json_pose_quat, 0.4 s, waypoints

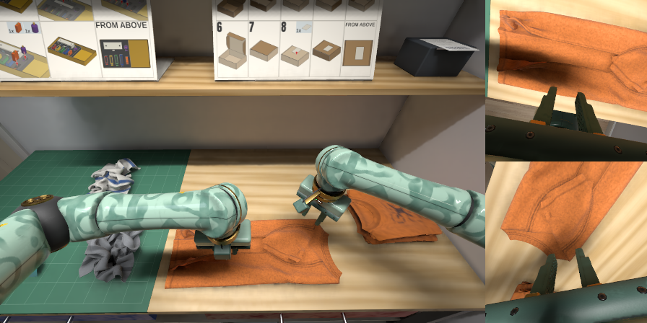R 453 -192 910, 8 1 -100, 68 73 6, 30. L 360 41 910, 11 1 -99, 0 -100 -1, 30. Base. Head 0 43. Camera 140 0 1408, 73 0 -68, 0 -100 0
{"right": {"position": [0.453, -0.192, 0.910], "rotation": [0.034, 0.365, 0.930, 0.019], "gripper": 0.030}, "left": {"position": [0.360, 0.041, 0.910], "rotation": [0.004, -0.998, -0.002, -0.057], "gripper": 0.030}, "base": [0.000, 0.000, 0.000], "head": [0.001, 0.750]}

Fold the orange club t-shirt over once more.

{"right": {"position": [0.488, -0.187, 0.867], "rotation": [0.012, 0.133, 0.991, 0.007]}, "left": {"position": [0.336, -0.093, 0.871], "rotation": [0.000, -1.000, 0.000, -0.016]}, "head": [0.002, 0.751]}
